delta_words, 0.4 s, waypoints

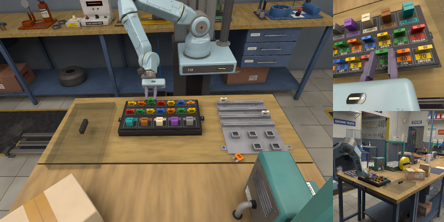R -108 552 721, -2 48 -87, -100 -1 2, 26. Base. Camera 1485, -3 66 75, 100 5 0

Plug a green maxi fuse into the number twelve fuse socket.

R left 1 down 6 close 10 B500500500
